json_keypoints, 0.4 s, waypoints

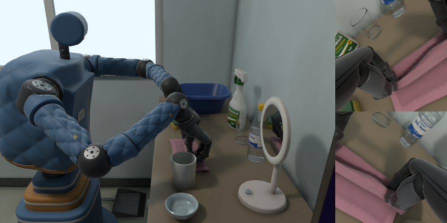R 626 -253 37, -18 0 -98, 98 10 -18, 0, tips 15 35 123, 24 51 125, 6 51 126, -13 50 121. L 610 -95 36, -17 -2 -99, -98 -8 17, 0, tips 17 -35 123, 24 -49 125, 6 -49 125, -13 -49 121. Camera 530 -1066 536, 0 93 -38, 100 0 0
{"right": {"points": [647.0, -252.5, 154.6, 615.8, -253.5, 38.3, 635.4, -251.5, 34.7], "thumb": [15.4, 35.4, 123.3], "index": [23.9, 51.4, 124.8], "middle": [5.6, 51.1, 125.6], "ring": [-12.8, 49.8, 121.2]}, "left": {"points": [630.3, -92.6, 154.3, 600.6, -96.2, 37.7, 620.2, -94.5, 34.4], "thumb": [16.6, -35.1, 123.0], "index": [23.7, -49.3, 124.5], "middle": [5.6, -49.0, 125.0], "ring": [-12.7, -49.0, 121.2]}}

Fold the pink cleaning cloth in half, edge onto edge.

{"right": {"points": [644.5, -248.9, 154.4, 605.6, -253.5, 39.2, 644.9, -249.8, 32.8], "thumb": [17.0, 29.4, 123.4], "index": [25.1, 65.2, 123.9], "middle": [5.6, 65.0, 124.1], "ring": [-13.7, 62.5, 121.3]}, "left": {"points": [632.3, -95.2, 153.8, 590.7, -97.5, 39.4, 629.7, -93.3, 32.1], "thumb": [16.7, -29.2, 123.7], "index": [24.9, -64.3, 124.3], "middle": [5.6, -65.2, 124.2], "ring": [-14.4, -63.3, 120.7]}}
